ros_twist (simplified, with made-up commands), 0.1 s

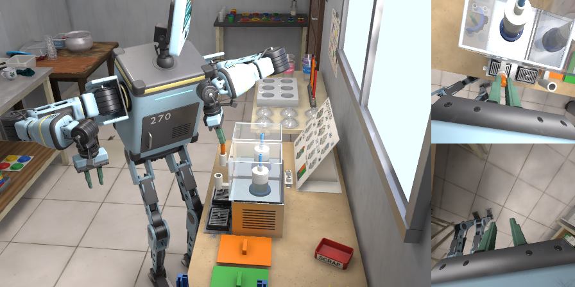R 300 -404 241, 0 0 -100, 0 -100 0, 29. L 357 99 286, 16 20 -97, 78 -62 0, 10. Base. Camera 1612 -660 1109, -75 44 -50, 52 86 -3

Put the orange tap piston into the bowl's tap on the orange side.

right_twist: {linear: {x: 0.000, y: 0.000, z: 0.000}, angular: {x: 0.00, y: 0.00, z: 0.00}}
right_gripper: {position: 0.029}
left_twist: {linear: {x: 0.000, y: 0.000, z: -0.096}, angular: {x: 0.00, y: 0.00, z: 0.00}}
left_gripper: {position: 0.000}
cmd_vel: {linear: {x: 0.000, y: 0.000}, angular: {z: 0.00}}
